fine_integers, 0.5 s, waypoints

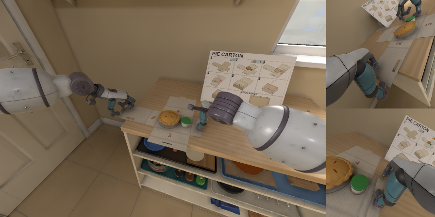R 741 57 9, 10 15 -98, 99 10 11, 31, tips 26 23 136, 24 94 137, 8 55 93. L 648 460 5, 11 -2 -99, -87 47 -11, 32, tips 24 -22 136, 24 -94 137, 8 -55 93. Base. Head 25 38. Camera 253 37 451, 71 33 -62, 42 -91 0
74096,5689,888,-20728,-23045,-2788,3130,2627,2251,13601,2389,9380,13750,803,5463,9343,64767,45999,547,-15629,26192,-1140,3153,2442,-2217,13591,2397,-9367,13717,831,-5452,9314,0,0,0,4355,6712

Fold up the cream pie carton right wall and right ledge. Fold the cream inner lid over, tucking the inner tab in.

74240,4051,3685,-19558,-21578,-3888,3227,2127,2151,13601,2342,9447,13744,801,5472,9343,64790,45976,525,-15646,26185,-1131,3072,2429,-2324,13491,2422,-9436,13798,838,-5427,9323,-1,13,4,4334,6712
